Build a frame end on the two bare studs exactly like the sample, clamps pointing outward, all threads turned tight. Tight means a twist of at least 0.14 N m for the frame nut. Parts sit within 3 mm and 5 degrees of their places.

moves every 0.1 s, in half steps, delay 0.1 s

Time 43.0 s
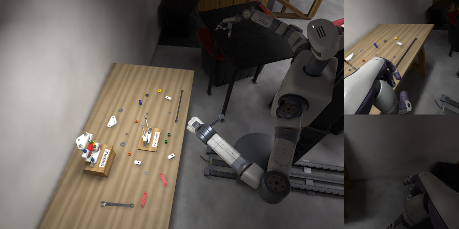C556 R576761601471593476426495567072t515488623i515605624m507544574r490540566l479539560e680736561 L526756394524594525566503425016t518474607i517432608m506456574r490460566l479461559e584706303

B512503560
B513504565
B515504572
R500498498 B517502577
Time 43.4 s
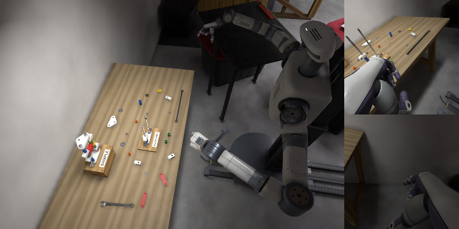C556 R544761586476593471416495554072t515488623i515605624m507544574r490540566l479539560e658736563 L527756374520594529577503436016t518474607i517432608m506456574r490460566l479461559e597706294

B519501581
B520501584
B520500586
L500500498 B520498588
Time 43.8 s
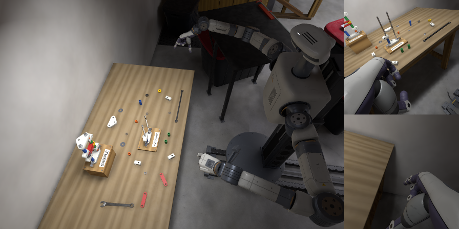C556 R502761558483593466406495534072t515488623i515605624m507544574r490540566l479539560e619736562 L534756348513594532590503456016t518474607i517432608m506456574r490460566l479461559e620706286

B520497589
B520496586
B519495585
B517494581
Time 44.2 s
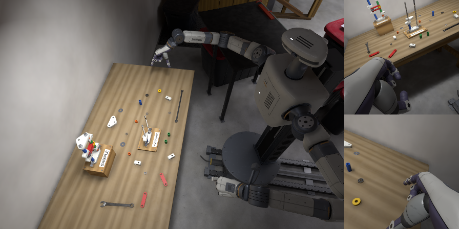C556 R461761514493593463400495506072t515488623i515605624m507544574r490540566l479539560e568736548 L551756321503594535598503482016t518474607i517432608m506456574r490460566l479461559e654706286

B516493579
B515492574
B513493569
B511493563
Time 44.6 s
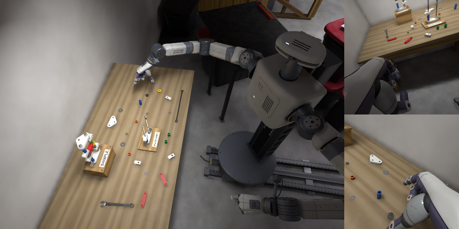C556 R440761475501593463401495485072t515488623i515605624m507544574r490540566l479539560e537736531 L569756306495594534600503504016t518474607i517432608m506456574r490460566l479461559e677706294

B509493556
B508494548
B507495540
B505496532
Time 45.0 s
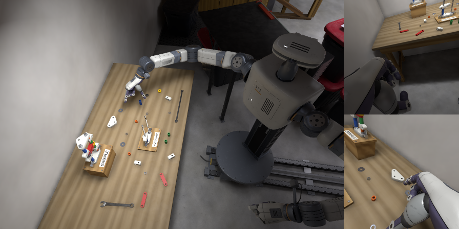C556 R432761450506593463404495472072t515488623i515605624m507544574r490540566l479539560e522736520 L582756300491594534599503517016t518474607i517432608m506456574r490460566l479461559e689706301

B503497524
B502498514
hold
hold
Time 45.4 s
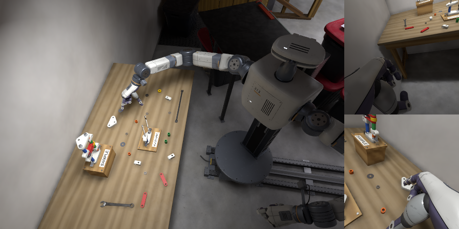C556 R429761438508593463406495466072t515488623i515605624m507544574r490540566l479539560e513736512 L588756297489594533597503523016t518474607i517432608m506456574r490460566l479461559e696706306

hold
hold
hold
hold
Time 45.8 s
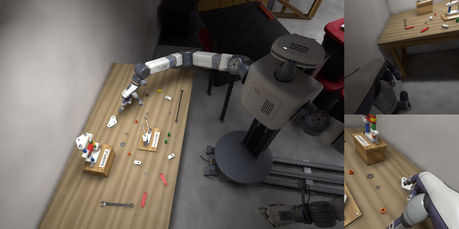C556 R429761439508593463406495466072t515488623i515605624m507544574r490540566l479539560e514736513 L588756297489594533597503523016t518474607i517432608m506456574r490460566l479461559e696706306

hold
R500514498t500503501i500494501
R500530494t500512501i500483498
R500552488500498500500i500483497
R500562484t500512500i500485489
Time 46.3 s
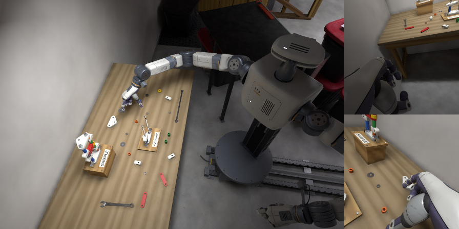C556 R429765438508593463406495466058t515495625i515593624m507544574r490540566l479539560e514737512 L588756297489594533597503523016t518474607i517432608m506456574r490460566l479461559e696706306

R502566482t500509496i501487485
R504554484t500511490i501489488
R504536490t500512483i501490493
R502522494t501510485i501493498
